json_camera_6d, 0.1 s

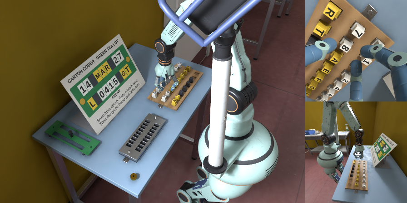R 58 -74 1429, 1 70 71, -93 -26 27, 31, tips 0 -39 146, 14 8 147, -13 8 147. Base. Camera 1049, 0 -71 -71
{"arm": {"position": [0.058, -0.074, 1.429], "rotation": [-0.378, 0.663, -0.647, -0.926, -0.260, 0.274], "gripper": 0.031, "thumb": [0.000, -0.039, 0.146], "index": [0.014, 0.008, 0.147], "middle": [-0.013, 0.008, 0.147]}, "base": [0.000, 0.000, 0.000]}

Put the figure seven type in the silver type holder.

{"arm": {"position": [0.051, -0.054, 1.431], "rotation": [-0.488, 0.623, -0.612, -0.873, -0.344, 0.346], "gripper": 0.031, "thumb": [0.000, -0.039, 0.146], "index": [0.014, 0.008, 0.147], "middle": [-0.014, 0.008, 0.147]}, "base": [0.000, 0.000, 0.000]}
